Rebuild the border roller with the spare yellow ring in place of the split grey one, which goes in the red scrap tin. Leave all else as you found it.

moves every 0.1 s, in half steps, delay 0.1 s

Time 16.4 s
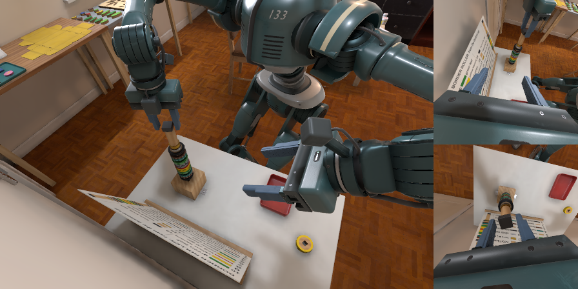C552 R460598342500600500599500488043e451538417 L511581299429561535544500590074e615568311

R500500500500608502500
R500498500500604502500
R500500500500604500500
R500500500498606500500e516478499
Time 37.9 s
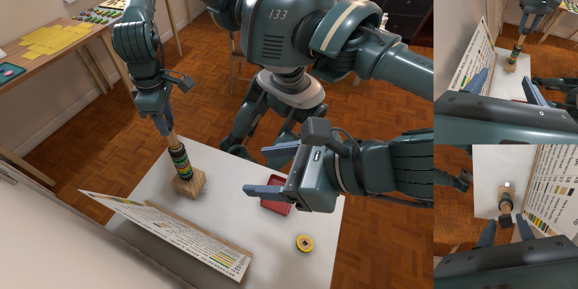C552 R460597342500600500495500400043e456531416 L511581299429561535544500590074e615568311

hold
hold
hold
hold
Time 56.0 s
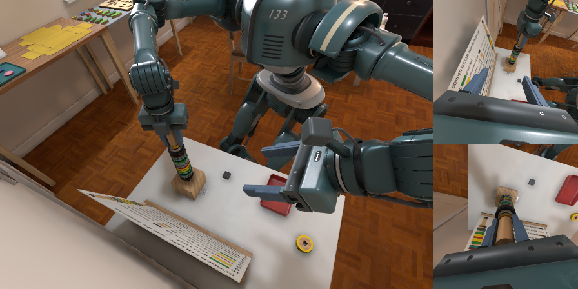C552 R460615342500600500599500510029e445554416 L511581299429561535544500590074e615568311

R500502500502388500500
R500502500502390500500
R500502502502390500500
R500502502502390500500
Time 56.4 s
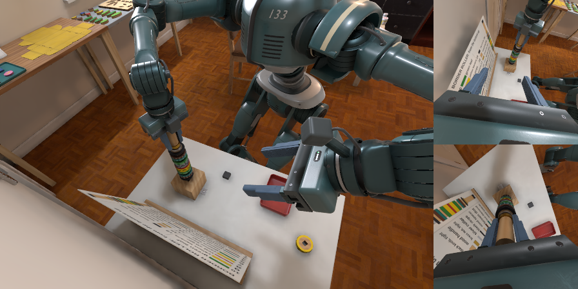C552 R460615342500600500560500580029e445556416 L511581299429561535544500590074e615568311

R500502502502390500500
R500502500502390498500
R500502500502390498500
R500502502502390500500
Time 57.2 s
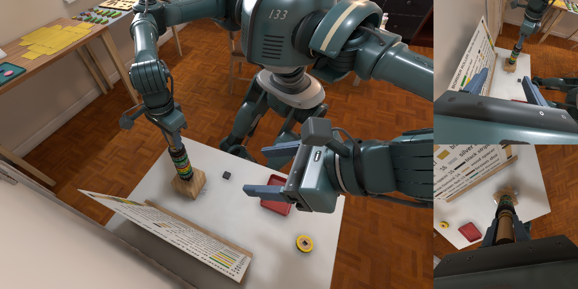C552 R460615342500600499416501555029e444560416 L511581299429561535544500590074e615568311

R500502500504398501500
R500502502502436500500
R500502502500476500500
hold
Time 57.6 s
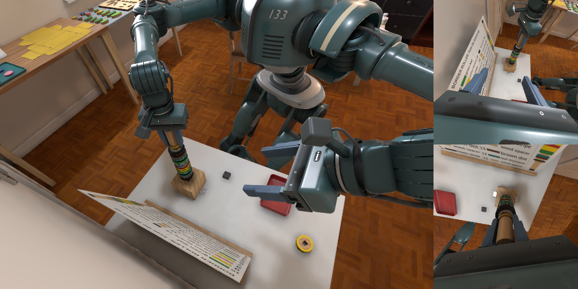C552 R460615342500600500400500500029e444561416 L511581299429561535544500590074e615568311

hold
R500502500502500500515
R500502500502500500511
hold
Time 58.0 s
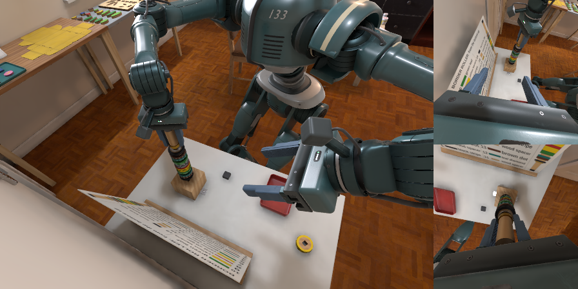C552 R460615342500600500400500499038e444561416 L511581299429561535544500590074e615568311

hold
R500498498500508500500
R500498498500544500500
R500500500500584502500
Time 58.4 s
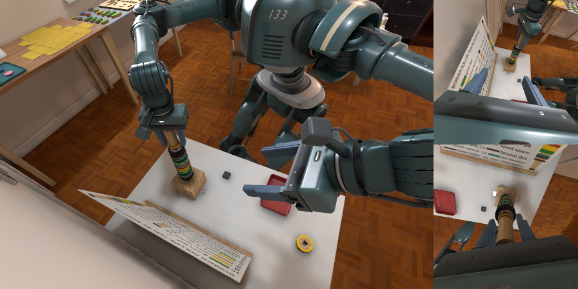C552 R460615342500600501400500504042e444561415 L511581299429561535544500590074e615568311

R500500500500602502500
R500500500498604500500e500488502
R500500500498606500500
R500500500500606500500
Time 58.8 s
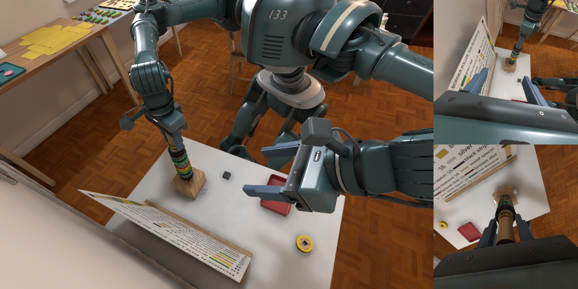C552 R460615342500600500429500571040e444560416 L511581299429561535544500590074e615568311

R500500500500606500500
R500500500500606502500
R500498500500606502500
R500498500500606500500
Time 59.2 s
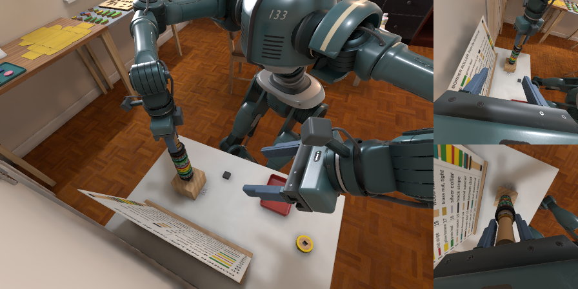C552 R460615342500600500499500600040e444558416 L511581299429561535544500590074e615568311

R500500500498606500500
R500502500500606500500
R500500500500606500500
R500500500500606502500
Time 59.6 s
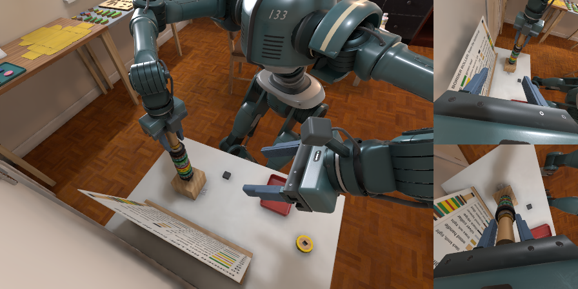C552 R460615342500600501570499571040e445557416 L511581299429561535544500590074e615568311

R500500500500604502500e504484499
R500500500500604500500
R500500500498606500500
R500500500498606500500
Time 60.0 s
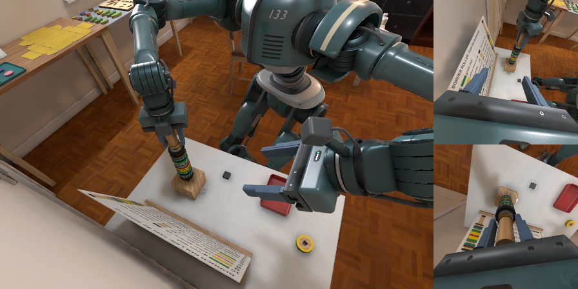C552 R460615342500600500600500502040e445554415 L511581299429561535544500590074e615568311

R498498500500606502500
R500498500500604500500
R502500500500606500500
R500502502500606500500
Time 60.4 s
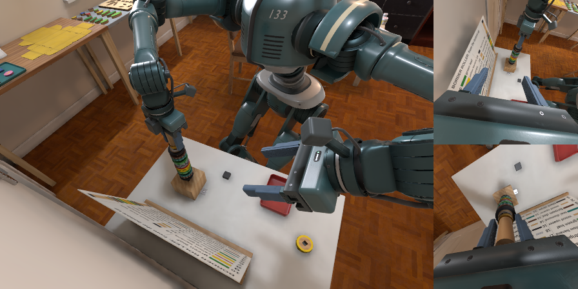C552 R460615342500600500572500431040e446552416 L511581299429561535544500590074e615568311

R500500500500604500500
R500500500500606500500
R500500500500606502500
R500500500500606502500e511478496
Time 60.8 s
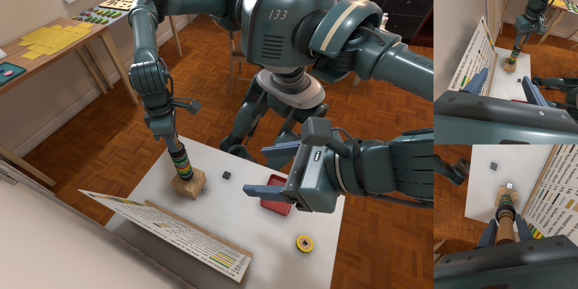C552 R460615342500600500502500400040e446550416 L511581299429561535544500590074e615568311

R500498500500604500500
R500498500500606500500
R500500500500604500500
R500500500500598500500
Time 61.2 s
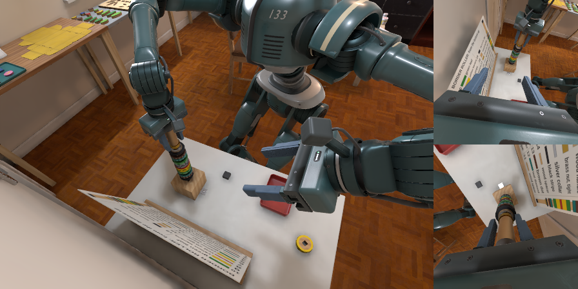C552 R460615342500600500432500427040e448546415 L511581299429561535544500590074e615568311

R500500500500562500500
R500500500500524500500
hold
hold
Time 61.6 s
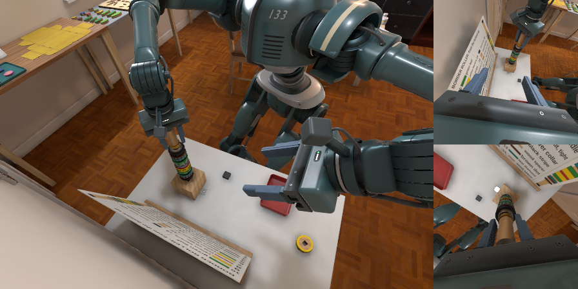C552 R460615342500600500409500458040e450544415 L511581299429561535544500590074e615568311

R500500500500500500481
hold
hold
hold
R500500500500492500500
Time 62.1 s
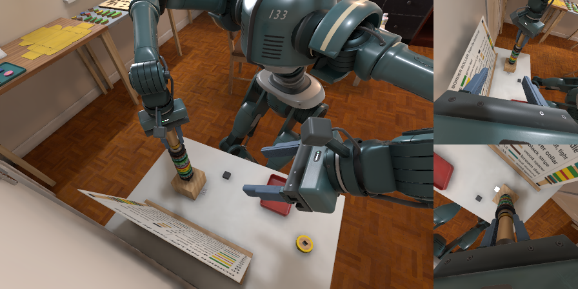C552 R460615342500600500409500458031e450544415 L511581299429561535544500590074e615568311

R500500500500456500500
R500500500500416500500
R500500500500398500500
R500500500500394498500
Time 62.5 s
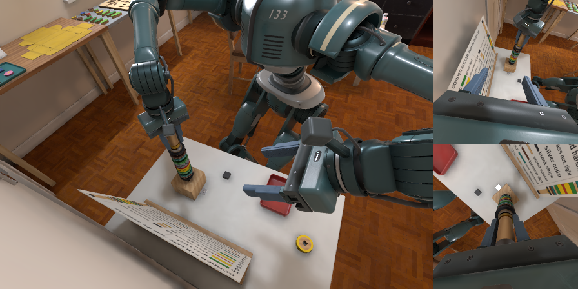C552 R460615342500600500427500432031e449546415 L511581299429561535544500590074e615568311

R500502500500396498500
R500502500500394500500
R502502500502394500500
R502502500502394500500
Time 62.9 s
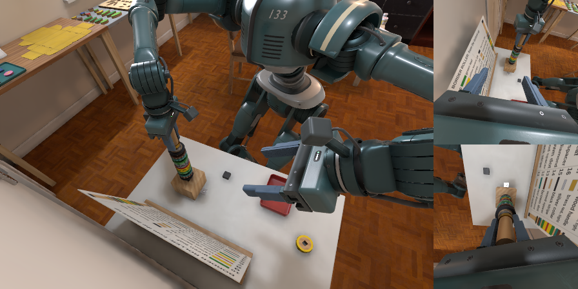C552 R460615342500600500496500400031e447549416 L511581299429561535544500590074e615568311

R500502500502394498500
R500502502502396498500
R500502502502394500500
R500502502502394500500
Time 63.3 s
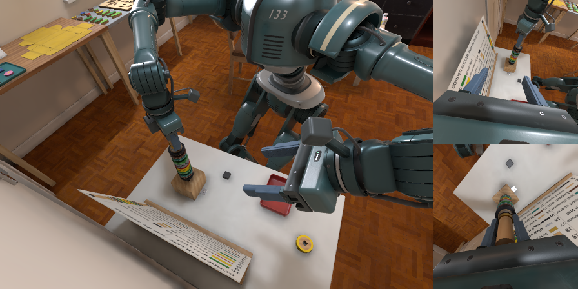C552 R460615342500600500567500426031e446552416 L511581299429561535544500590074e615568311

R500502502502394500500
R500502500502394500500
R500502500502396500500
R500502500500396500500
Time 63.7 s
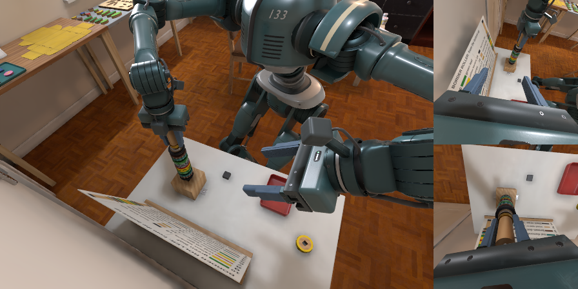C552 R460615342500600500600500495031e445555416 L511581299429561535544500590074e615568311

R500502502500394500500
R500502500500394500500
R500502500502394500500
R498502500502394500500
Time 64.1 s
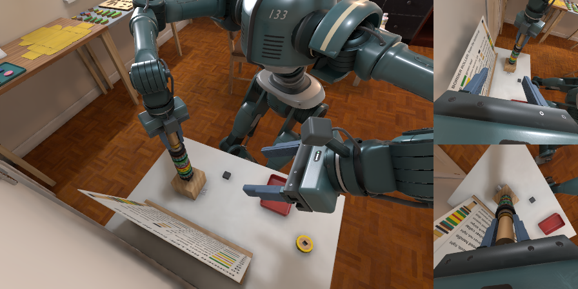C552 R460615342500600500575500566031e444557416 L511581299429561535544500590074e615568311

R500502500502394498500
R500502502502394498500
R500502502502396498500e500502500
R500502502502394498500
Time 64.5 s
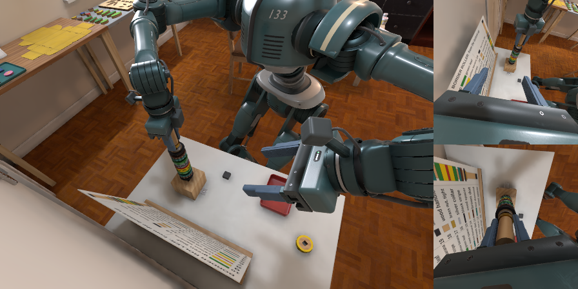C552 R460615342500600500506500600031e444559416 L511581299429561535544500590074e615568311

R500502500502394500500
R500502500502396500500
R500502500502394500500
R500502502502394500500
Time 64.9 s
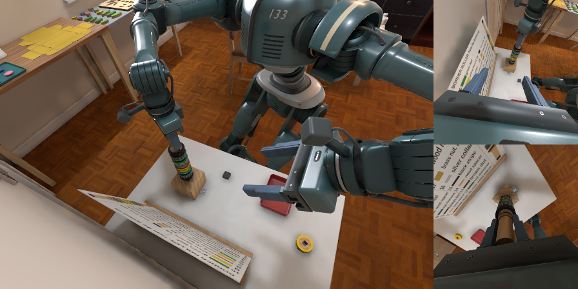C552 R460615342500600500435500576031e444559416 L511581299429561535544500590074e615568312

R500502500502394500500
R500502500502400500500
R500502500502436500500
hold
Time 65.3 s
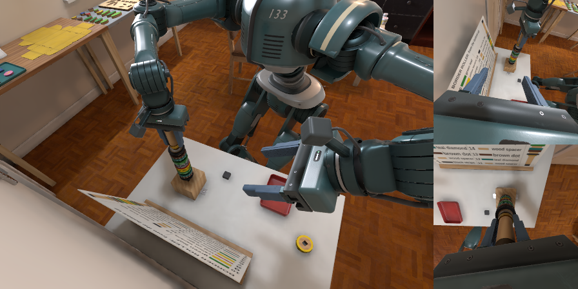C552 R460615342500600500400500509031e444561416 L511581299429561535544500590074e615568312

hold
R500502500500500500500
hold
R500502500500500500515
R500502500500500500509
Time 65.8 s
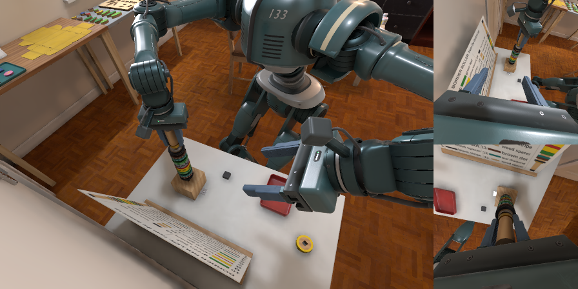C552 R460615342500600500400500499031e444561416 L511581299429561535544500590074e615568312

hold
hold
R500498500500508500500
R500498500500544500500
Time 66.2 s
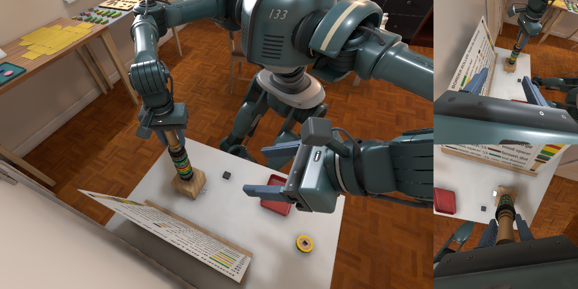C552 R460615342500600500400500499040e444561416 L511581299429561535544500590074e615568312

R500500498500582502500
R500500498500602502500
R500500500500604500500
R500500500500606500500
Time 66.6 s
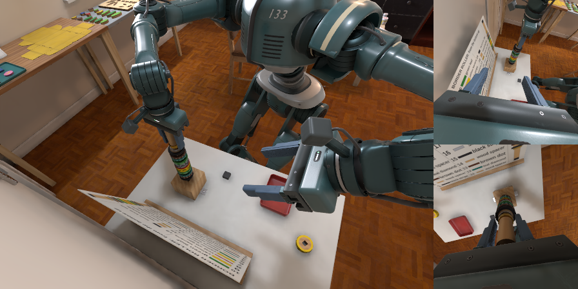C552 R460615342500600500417500556040e444560415 L511581299429561535544500590074e615568312

R500500500500606500500e502488500
R500498500500604500500
R500500500500606502500
R500500500498606502500
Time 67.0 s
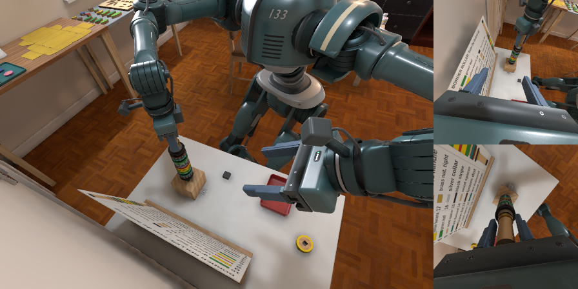C552 R460615342500600501480499598040e444558415 L511581299429561535544500590074e615568312

R500500500498604500500
R498500502500606500500
R500500500500606500500
R502500498500606500500
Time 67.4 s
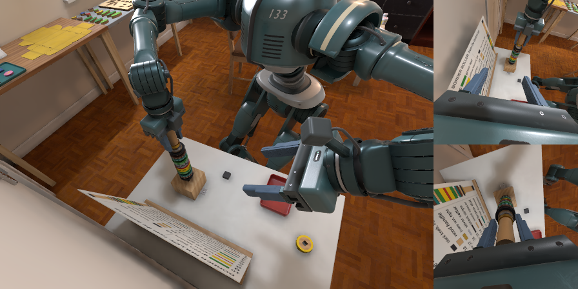C552 R460615342500600500555500583040e444557416 L511581299429561535544500590074e615568312

R500500500500604500500
R498500500500606502500
R500500500500604502500e504484501
R502500500500606500500
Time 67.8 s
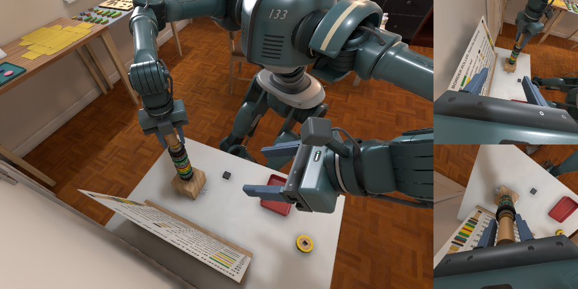C552 R460615342500600500598500521040e445556415 L511581299429561535544500590074e615568312

R500500500500606500500
R498500500500606502500
R498500500500604502500
R500498500498606500500
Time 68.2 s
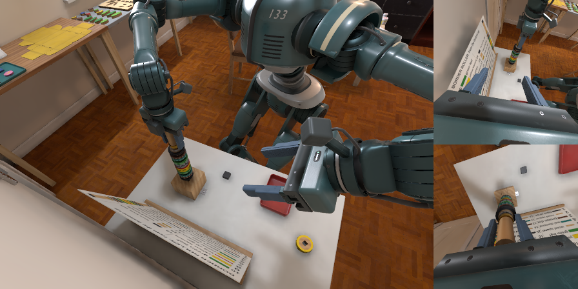C552 R460615342500600500584500446040e446553415 L511581299429561535544500590074e615568312

R500500500498606500500
R500500500500606500500
R502500500500606500500
R500500500500606502500e509480498
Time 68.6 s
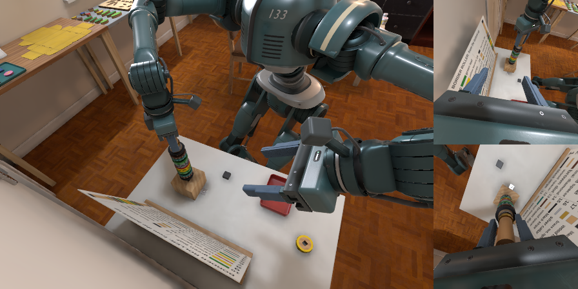C552 R460615342500600500522500402040e446551416 L511581299429561535544500590074e615568312

R500500500500606500500
R500498500500604500500
R500500500500604500500
R500500500500604500500
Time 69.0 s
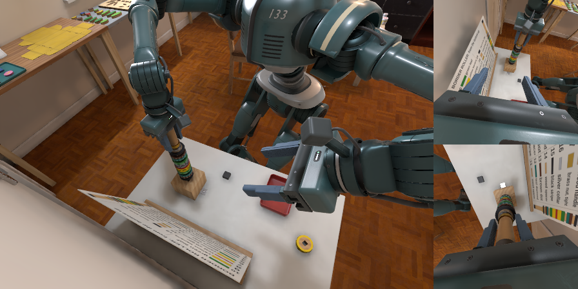C552 R460615342500600500447500415040e448547415 L511581299429561535544500590074e615568312

R500500500500598500500
R500500500500562500500
hold
R500500500500504500500
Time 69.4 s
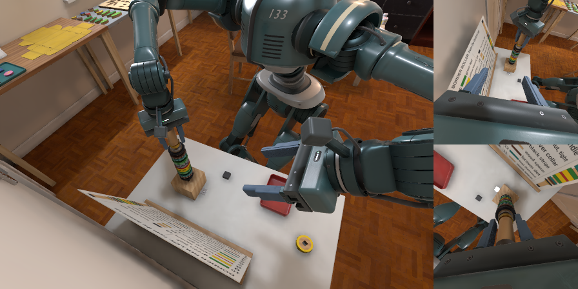C552 R460615342500600500410500457040e449545415 L511581299429561535544500590074e615568312

hold
hold
R500500500500498500481
hold
R500500500500500500500
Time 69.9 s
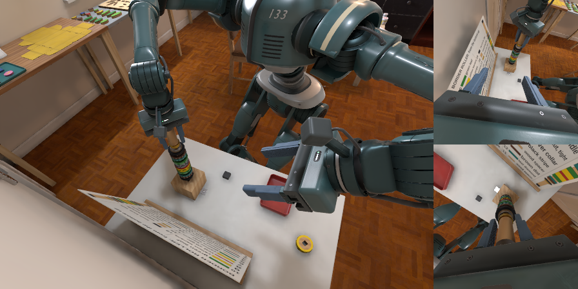C552 R460615342500600500410500457035e449545415 L511581299429561535544500590074e615568312

hold
R500500500500494500500
R500500500500456500500
R500500502500416500500
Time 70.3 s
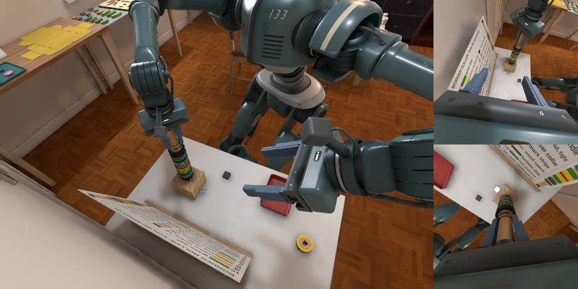C552 R460615342500600500412500453029e449545415 L511581299429561535544500590074e615568312

R500500502500398500500
R500500500500396500500
R500500500502396500500
R500500500502394500500
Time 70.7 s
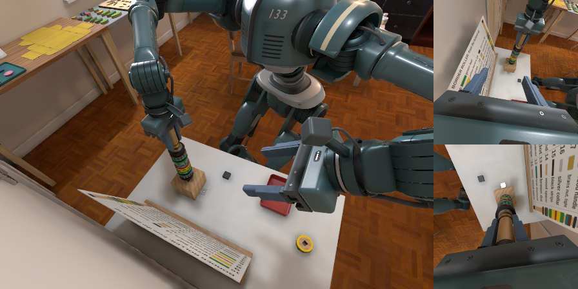C552 R460615342500600500467500406029e447548415 L511581299429561535544500590074e615568312

R500500500502394500500
R500500502502394500500
R500500502502394498500
R500500502502394498500
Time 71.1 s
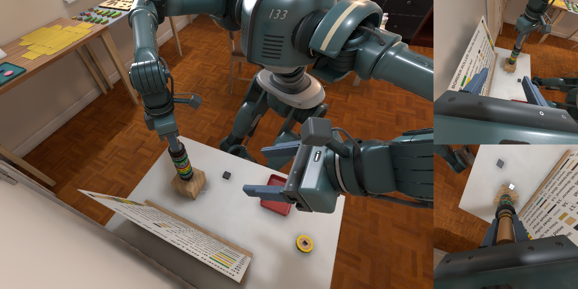C552 R460615342500600500543500410029e446551416 L511581299429561535544500590074e615568312

R500500500502394500500
R500500500502394500500
R500500502502396500500
R500500502502394500500
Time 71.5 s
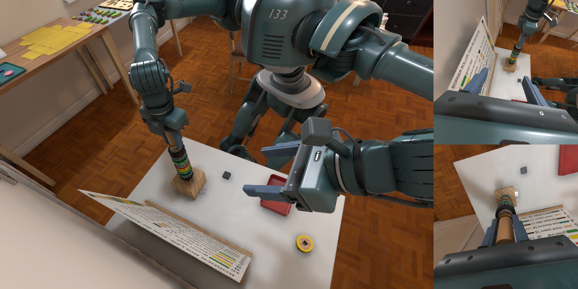C552 R460615342500600500594500466029e445554416 L511581299429561535544500590074e615568312

R500500500502394500500
R500500500502394500500
R500500500502394500500
R500500502500396500500
